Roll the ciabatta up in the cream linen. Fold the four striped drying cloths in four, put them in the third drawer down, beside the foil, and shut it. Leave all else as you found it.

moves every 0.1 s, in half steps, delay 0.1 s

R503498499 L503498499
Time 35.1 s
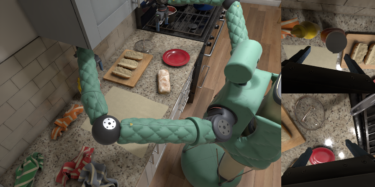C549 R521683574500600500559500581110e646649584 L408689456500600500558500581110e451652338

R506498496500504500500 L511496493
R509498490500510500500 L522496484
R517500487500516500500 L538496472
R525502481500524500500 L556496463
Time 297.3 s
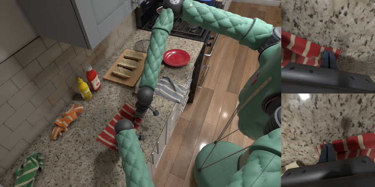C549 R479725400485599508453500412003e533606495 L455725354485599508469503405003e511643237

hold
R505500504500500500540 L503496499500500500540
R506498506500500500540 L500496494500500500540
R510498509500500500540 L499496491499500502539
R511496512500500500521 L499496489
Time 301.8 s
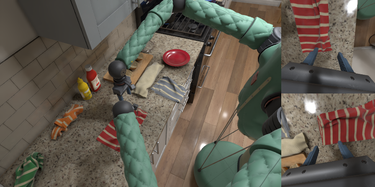C549 R457696413506600497453500412064e538605503 L462696357490599506573511433064e512635236

R482500492499500497500 L511500512504464499500
R483500493499500497500 L511500512504464499500e490500512
R483500493e480518471 L511500512504464501500
R486500491498500499500 L510498514504462501500
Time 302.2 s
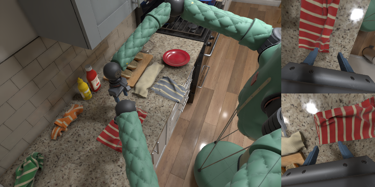C549 R452697411508600497453501412064e536608499 L463697359489599506589513456064e511634237

R486498491499500497500 L510500514504464499500
R488506490499500497500 L511504512503464497500
R485502489499500497500 L508500513504464499500
R487502489 L506502514506464500500
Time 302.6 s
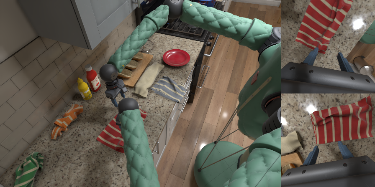C549 R449698408510599495453501412064e533610495 L465698362488599506598513483064e510634238

R488502490498500499500 L508504515507464498500
R488504490498500499500 L510504516505464497500
R488506490499500497500 L510506516505464497500
R488508490499500497500 L507508517507464498500
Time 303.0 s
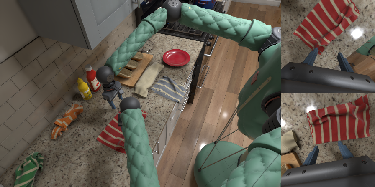C549 R445700406512599495453501412064e531612492 L466700365488599507599512511064e508636240

R488510490 L505508516506464500500
R488510490498500499500 L505510516504464499500
R488510490 L507512517505464497500
R491512489499500497500 L507512519507464498500
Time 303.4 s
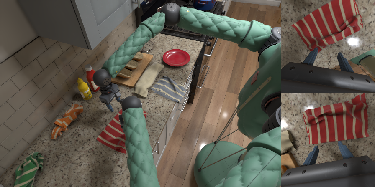C549 R442703403513599493453500412064e529616488 L467703368487599508592509538064e506638243

R491514489 L505512518506466500500
R491514489499500497500 L505514518506464500500e485510520
R491514489 L502514520507464498500e485510520
R492514487498500499500 L502514520507464498500e484510522
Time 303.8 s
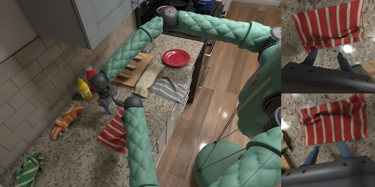C549 R439706401515599493453501412064e526619484 L467706372485599509578506562064e504640245

R492516487 L504516520504464499500
R494516487499500497500 L502514520504464499500
R494516487 L502514520507466498500
R494514487 L503516518507468498500
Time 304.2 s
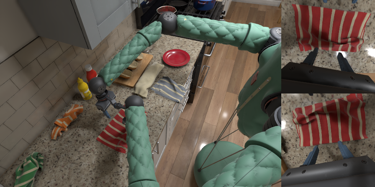C549 R437711397517598492453501412064e525624480 L467710376484598509559502581064e502642249

R497510491498502499500 L502512513504476499500
R499506496 L503506511502484501500
R503502499500500500500 L502500507500492500500
hold
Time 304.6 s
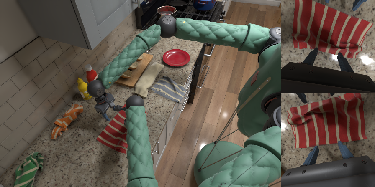C549 R436713396517598491453500412064e524626478 L467713378484598509547500588064e500644251

hold
hold
hold
R504502501 L501502503
R504508499 L501510503
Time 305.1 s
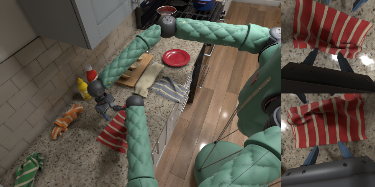C549 R436713396517598491453500412064e524626478 L466713378484598509547500588064e500644251

R506516500 L501516504
R507522498 L499522504
R507524498 L499526504
R507526498 L499528504501498503500
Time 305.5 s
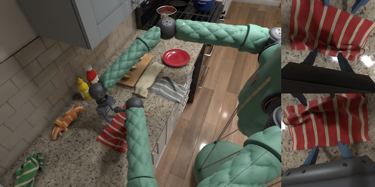C549 R437718395517598491453500412064e523628477 L466718379484598509547500588064e500646252

R509526499 L497526503e495512509
R509524499 L499524502
R506516500 L499516504
R506512500 L499512504
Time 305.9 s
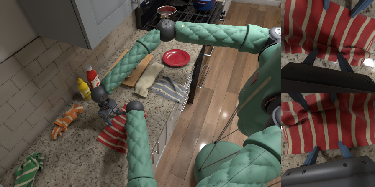C549 R438724395517598491453500412064e523631477 L465724379483598509546500589064e499648253

R504504501 L501504503
hold
hold
hold
hold
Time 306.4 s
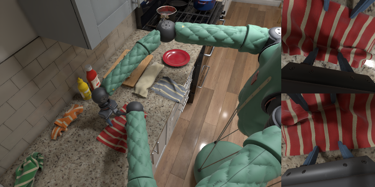C549 R438725395517598491453500412064e523632477 L465725379483598509546500589064e499649253

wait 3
R504498501 L502498501
R504500501 L502500501
R504502501 L504502501
L504502501
R502500501 L504502501
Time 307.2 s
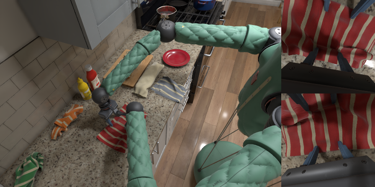C549 R438726395517598491453500412064e523632477 L465726379483598509546500589064e499649253

R502500501 L502502501
R504502501
L504504501
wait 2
R502502501500498500493 L502504501500500500493
hold
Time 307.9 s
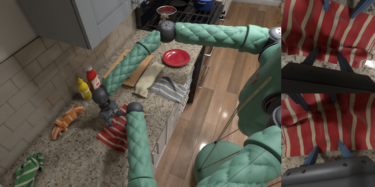C549 R438726395517598491453500412064e523633477 L465726379483598510546499589064e500649253

R504504501500500500493
L504502501498500499493
R504504501500500500493
L502504501500500500493
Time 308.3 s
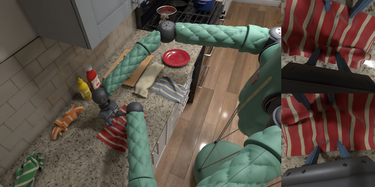C549 R438726395517598491453500412050e523633477 L465726379483598509546500589051e499649253

R504502501500500500493
L502502501498500499493
R504504501500500500493
L504502501499500502493
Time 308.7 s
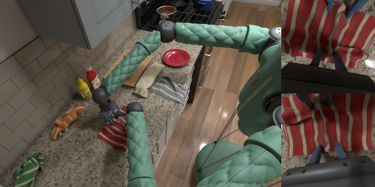C549 R438726395517598491453500412037e523633477 L465726380483598509546499589038e499649253

R503502503500500500493
L502504501500500500493
R504504501500500500493
L503502499498500499493
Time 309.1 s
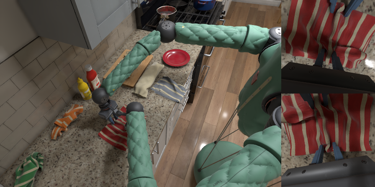C549 R438726395517598491453500411023e523633477 L465726380483598510546499589024e499649253

R504504501500500500493
L502504501500500500493
R503502503500500500493
L504502501499500502495
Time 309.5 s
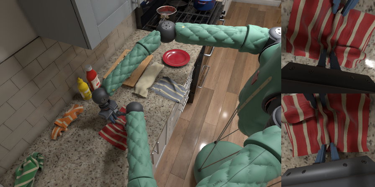C549 R438726395516598491453500411010e523633477 L465726379483598510546499589013e499649253

R504504501498500499497
hold
R504504501500500500497 L502504501
L502504501500500500496
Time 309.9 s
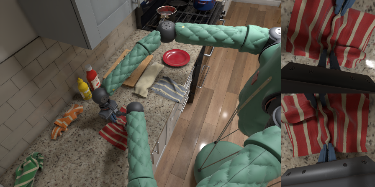C549 R438726395517598491453499412003e523633477 L465726379482598509546500589011e499649253

R504502501
hold
R504504501 L502502501
hold
hold
R504502501
L504504501
hold
R504504501
L502502501
hold
hold
R504502501 L504504501
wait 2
R504494501 L502496501
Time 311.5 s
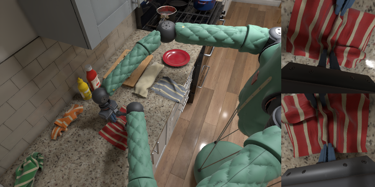C549 R438726395517598491453500412003e523633477 L465726379482598510546500589011e499649253

R504484501 L502486501498500499500
R502470501 L504470501
R503456503 L506456502
R506448502 L504448501500502500500
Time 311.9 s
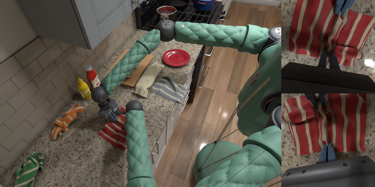C549 R438721395517598491453500411003e523629478 L465721379483598509546500589011e500648252

R504446501 L504448501
R501448503501502498500 L502450501
R501450503 L502450501498500499500e494482506
R501450503e497492484 L501450503e494480506
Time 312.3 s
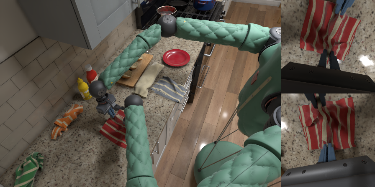C549 R438710395517598491453500412003e524624479 L465710379483598509547500588011e500643252

R503450503 L503448503e495486509
R505440504 L507442504e496482507
R511448504 L511448504e494486506
R513440506 L511440506e496484507
